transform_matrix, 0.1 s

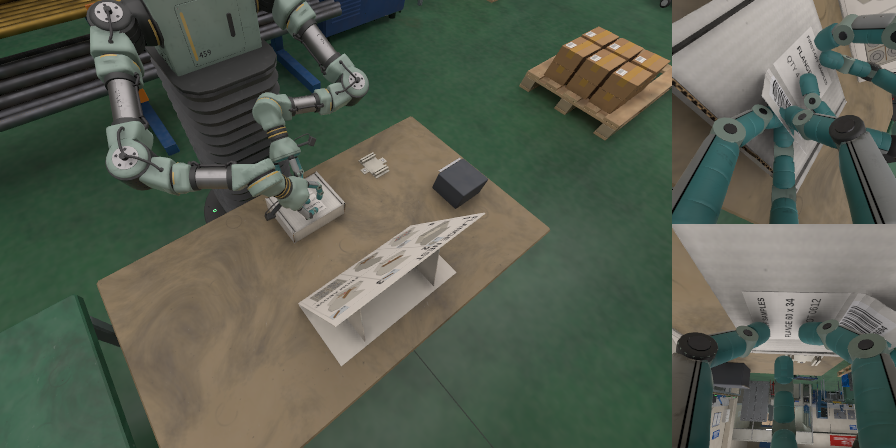R 558 3 76, 4 56 -83, -87 42 24, 29, tips 0 -22 146, 19 12 146, -19 11 146. L 482 -3 72, 74 -12 -66, 67 3 74, 0, tips 0 8 146, 5 -2 146, -5 -3 146. Base. Camera 1013 -294 846, -39 34 -85, 60 80 4
right matrix: -0.483 -0.875 0.041 0.558 -0.715 0.420 0.559 0.003 -0.506 0.241 -0.828 0.076; gripper: 0.029; thumb: 0.000 -0.022 0.146; index: 0.019 0.012 0.146; middle: -0.019 0.011 0.146
left matrix: 0.071 0.672 0.737 0.482 0.992 0.030 -0.123 -0.003 -0.105 0.740 -0.665 0.072; gripper: 0.000; thumb: 0.000 0.008 0.146; index: 0.005 -0.002 0.146; middle: -0.005 -0.003 0.146
base: 0.000 0.000 0.000

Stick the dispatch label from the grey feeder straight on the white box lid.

right matrix: -0.483 -0.875 0.040 0.558 -0.715 0.421 0.558 0.002 -0.505 0.241 -0.829 0.074; thumb: 0.000 -0.023 0.147; index: 0.020 0.012 0.146; middle: -0.020 0.012 0.147
left matrix: 0.071 0.672 0.737 0.481 0.992 0.031 -0.123 -0.002 -0.105 0.740 -0.664 0.073; gripper: 0.033; thumb: 0.000 -0.017 0.129; index: -0.026 0.015 0.118; middle: 0.023 0.013 0.120
